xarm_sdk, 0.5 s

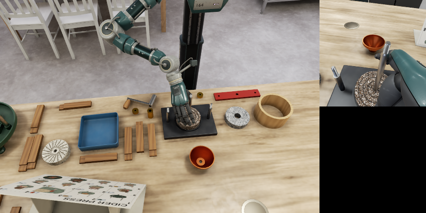R 531 -102 97, 14 50 -85, 98 -19 4, 96, tips -4 -24 114, 22 116 120, 4 122 122, -14 119 117, -33 115 95. Base. Camera 1123 -265 903, -61 2 -79, 7 100 -3
arm.set_servo_cartesian([531.1, -102.2, 97.3, 177.1, -31.3, 80.3])
arm.set_gripper_position(850)
arm.move_thumb(-3.9, -24.2, 114.3)
arm.move_index(22.4, 116.2, 119.6)
arm.move_middle(4.2, 121.7, 122.5)
arm.move_ring(-13.9, 119.1, 116.6)
arm.move_little(-33.0, 114.6, 94.9)
base.move(0.0, 0.0, 0.0)

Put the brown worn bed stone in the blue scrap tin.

arm.set_servo_cartesian([530.9, -102.0, 51.3, 177.0, -31.3, 80.3])
arm.move_thumb(-3.8, -24.4, 114.2)
arm.move_index(22.9, 120.3, 116.9)
arm.move_ring(-13.7, 119.4, 116.2)
arm.move_little(-33.3, 115.4, 94.1)
